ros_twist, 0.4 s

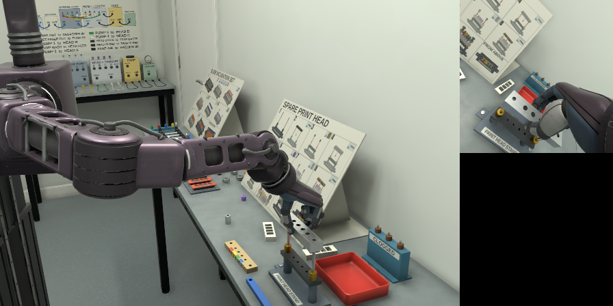R 585 -211 138, 0 2 -100, 96 27 0, 20, tips 13 21 105, 19 54 106, 6 54 105, -9 36 47, -18 36 43. Base. Camera 413 -968 559, 5 94 -33, 100 -6 -3

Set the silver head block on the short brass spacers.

twist: {linear: {x: 0.001, y: -0.001, z: -0.035}, angular: {x: 0.00, y: 0.00, z: 0.00}}
gripper: {position: 0.006}
thumb: {thumb_x: 0.000, thumb_y: 0.000, thumb_z: 0.000}
index: {index_x: 0.000, index_y: 0.000, index_z: 0.000}
middle: {middle_x: 0.000, middle_y: 0.000, middle_z: 0.000}
ring: {ring_x: 0.000, ring_y: 0.000, ring_z: 0.000}
little: {little_x: 0.000, little_y: 0.000, little_z: 0.000}
cmd_vel: {linear: {x: 0.000, y: 0.000}, angular: {z: 0.000}}
